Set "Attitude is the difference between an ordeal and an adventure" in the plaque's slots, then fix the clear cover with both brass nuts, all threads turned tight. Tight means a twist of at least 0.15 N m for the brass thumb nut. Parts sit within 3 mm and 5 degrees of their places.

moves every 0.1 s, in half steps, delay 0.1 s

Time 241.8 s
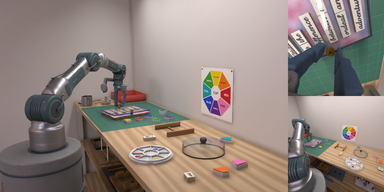C509 R449591706489599501401489502033e423509618

R506496481500374500500
R509498485500374500500
R513498487501374498500
R515496487502374499500
R516494492502374499500
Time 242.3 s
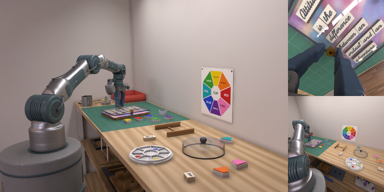C509 R451591703493599491445489417033e422512620

R518496498500374500500
R516498502500374498500
R513498507500374498500
R509496509503382499500
R504496508501424498500
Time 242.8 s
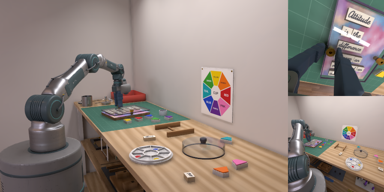C509 R455591703505600492560490421033e421510620

R500496503502470499483
hold
hold
hold
hold
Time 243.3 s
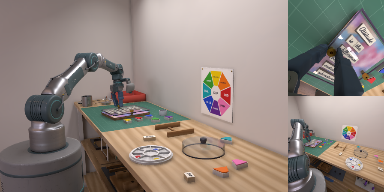C509 R456591704508600495583490445025e420509619

hold
R498498497500508500500
R493498493500550500500
R489498491500596500500
R487498490498620501500
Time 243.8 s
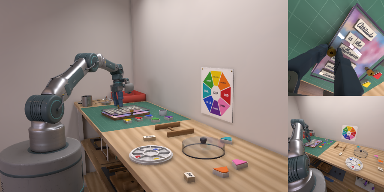C509 R456591704507600493568490428025e420509620

R483498492499626502500
R485498495499626502500
R484498498500626500500
R484498502500626500500
R487498505500628500500
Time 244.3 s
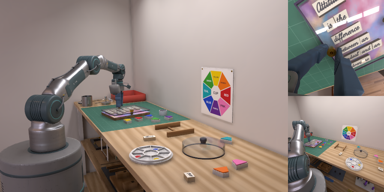C509 R452591703496599490466490406025e422513621

R488498508501628502500
R492498509501626502500
R494498511500626503500
R497498512499626502500
R500498510500626502500
